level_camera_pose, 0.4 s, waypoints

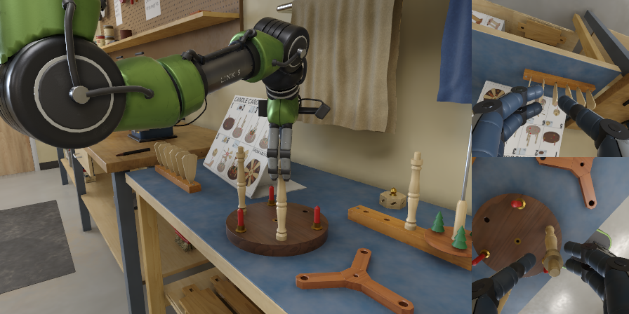R 83 189 644, -2 100 -3, -25 -3 -97, 34, tips 0 -26 145, 12 25 147, -12 25 146. L -329 129 941, 33 87 37, -71 -3 70, 17, tips 0 18 146, 12 -17 146, -12 -17 146. Base. Camera 361, -1 24 97, 100 3 0
R521547411498600497475497403034t500500500i500500500m500500500 L418532485533587537429497570017t500500500i500500500m500500500 B500500500

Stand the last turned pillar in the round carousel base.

R521539411498600497475497403034 L418532485533587537429497570018
